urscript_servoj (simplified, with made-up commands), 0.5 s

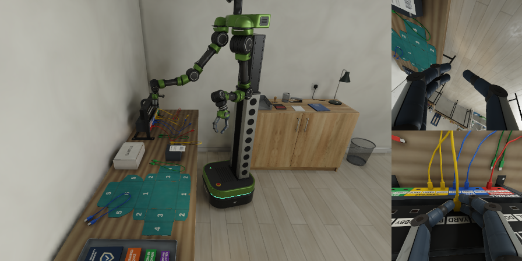R joints -6 35 51 -36 -92 -73, 672 -217 981, 10 5 -99, 15 99 6, 7, tips 0 -12 145, 12 11 146, -12 13 147. L joints 33 -23 128 -28 -111 -35, 278 429 1021, 33 34 -88, -94 6 -34, 22, tips 0 20 146, 12 -19 147, -12 -19 147. Torso joints 805. Base. Camera 734 1659 1706, -20 -86 -46, -97 23 -1
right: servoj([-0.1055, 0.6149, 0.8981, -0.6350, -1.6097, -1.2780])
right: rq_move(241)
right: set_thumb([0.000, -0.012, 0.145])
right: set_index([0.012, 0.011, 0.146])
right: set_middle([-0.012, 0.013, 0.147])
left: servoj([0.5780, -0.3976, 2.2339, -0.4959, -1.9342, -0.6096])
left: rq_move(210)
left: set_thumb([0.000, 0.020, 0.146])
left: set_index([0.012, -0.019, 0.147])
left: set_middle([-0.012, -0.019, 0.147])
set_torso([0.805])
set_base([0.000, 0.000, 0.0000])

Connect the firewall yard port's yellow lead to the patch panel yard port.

right: servoj([-0.1087, 0.5864, 0.9513, -0.6399, -1.6195, -1.2766])
right: rq_move(210)
right: set_thumb([0.000, -0.021, 0.146])
right: set_index([0.012, 0.020, 0.147])
right: set_middle([-0.012, 0.019, 0.147])
left: servoj([0.5793, -0.3988, 2.2356, -0.4957, -1.9338, -0.6108])
left: rq_move(211)
set_base([0.000, 0.000, 0.0002])
